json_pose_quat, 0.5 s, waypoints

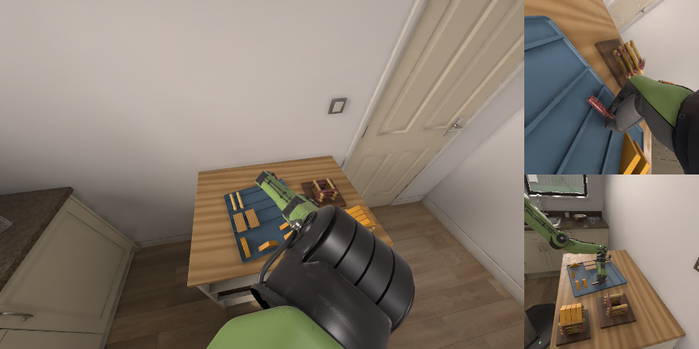R 309 -547 23, -31 18 -93, -53 -85 1, 6, tips 15 32 124, 15 62 125, 7 43 74, -11 41 66. Base. Head -52 46. Camera 99 -64 792, 43 -55 -72, -79 -61 0
{"arm": {"position": [0.309, -0.547, 0.023], "rotation": [0.044, -0.945, 0.272, 0.178], "gripper": 0.006, "thumb": [0.015, 0.032, 0.124], "index": [0.015, 0.062, 0.125], "middle": [0.007, 0.043, 0.074], "ring": [-0.011, 0.041, 0.066]}, "base": [0.000, 0.000, 0.000], "head": [-0.909, 0.805]}

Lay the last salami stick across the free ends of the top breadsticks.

{"arm": {"position": [0.309, -0.547, 0.024], "rotation": [0.043, -0.944, 0.272, 0.179], "gripper": 0.000, "thumb": [0.016, 0.039, 0.123], "index": [0.016, 0.056, 0.124], "middle": [0.007, 0.044, 0.071], "ring": [-0.010, 0.041, 0.063]}, "base": [0.000, 0.000, -0.001], "head": [-0.892, 0.806]}
